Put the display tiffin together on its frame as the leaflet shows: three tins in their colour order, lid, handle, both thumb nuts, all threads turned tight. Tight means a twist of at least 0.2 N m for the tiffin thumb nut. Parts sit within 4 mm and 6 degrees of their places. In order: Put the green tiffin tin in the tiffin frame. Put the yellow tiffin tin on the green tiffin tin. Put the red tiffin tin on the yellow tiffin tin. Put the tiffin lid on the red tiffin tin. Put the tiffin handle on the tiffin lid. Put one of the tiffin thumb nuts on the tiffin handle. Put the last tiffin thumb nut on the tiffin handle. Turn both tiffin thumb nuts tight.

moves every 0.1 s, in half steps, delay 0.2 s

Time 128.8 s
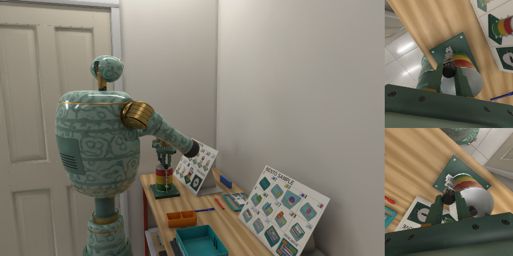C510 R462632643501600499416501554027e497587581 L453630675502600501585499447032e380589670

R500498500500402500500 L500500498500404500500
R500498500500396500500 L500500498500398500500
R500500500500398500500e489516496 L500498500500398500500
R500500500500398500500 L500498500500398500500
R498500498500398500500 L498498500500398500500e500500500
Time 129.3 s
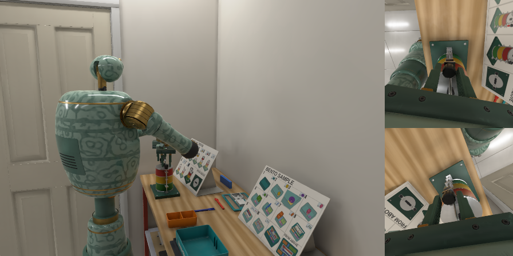C510 R462632643501600499403501477032e495590581 L452630675502600500597498523031e380588671

R500498500502398500500 L498500500500398500500
R500500500502398500500e486516497 L500500498500398500500
R500500500500412500484 L500498500500412500485
R498500498500484500500 L500498500500484500500
R502498502500562498500e506494501 L500500500500560500500
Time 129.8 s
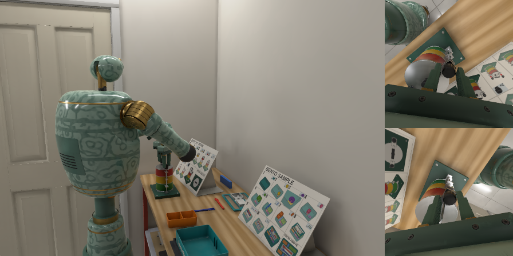C510 R461632643500600499461499408025e492593580 L452630675502600501540499592026e380588671

R502498500500598498500 L500500500500596500500
R502498500500604498500e511486504 L500500500500604500500
R502498500500604498500 L498500500500604500500
R500498500500604498500e509486504 L498500500500602500500e501506492
R500498500500604498500 L498500500500602500500
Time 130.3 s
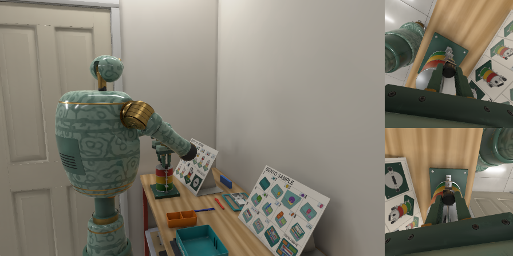C510 R462632643501600499411500455024e494591580 L453630675502600501589498545024e380588671

R500498500498604498500e509486506 L498500500500602500500
R500498500498602500500 L498500500500602500500
R500498500500594500500 L498500500500596500500
R500498500500558498500 L498500500500560500500
R500498500500520498500
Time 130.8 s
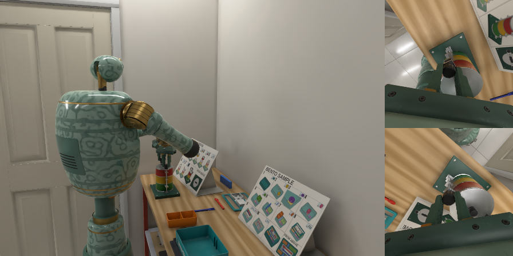C510 R462632643501600499417501555024e497586581 L453630675502600500583499444024e380589670

hold
hold
R500498500500456500510e492510499 L498500500500456500510
R500498500500414500507 L498500500500414500507
R498500500500400500500 L498500500500398500500e500502498
